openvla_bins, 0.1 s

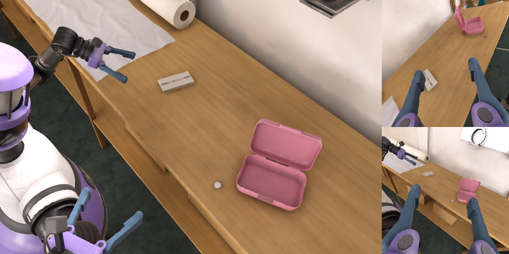R -154 155 606, 37 -53 76, 92 35 -20, 100. L -214 -204 1066, 90 33 29, -14 84 -52, 94. Camera 970, 0 -60 -80

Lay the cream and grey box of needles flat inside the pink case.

128 128 128 128 128 128 255 137 126 143 125 116 123 240
